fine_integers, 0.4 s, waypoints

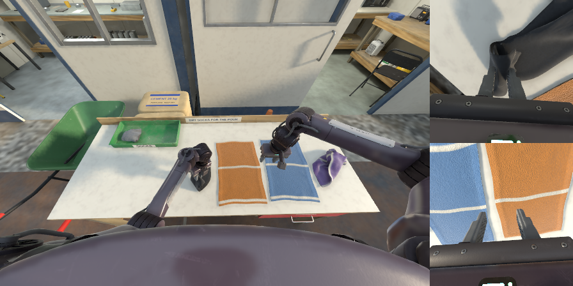R 462 -256 1030, 9 0 -100, 4 100 1, 50. L 433 89 893, -16 18 -97, 63 -74 -24, 20. Base. Head 0 54. Camera 129 -2 1639, 58 0 -81, 0 -100 0
46187,-25616,103043,619,30497,81,4951,43297,8921,89256,-27317,-10136,1261,1969,0,0,0,-9,9485

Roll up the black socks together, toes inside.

46151,-25543,103019,581,30389,71,4951,42064,10297,89972,-29751,-10437,73,1968,9,-4,-1,-5,9486
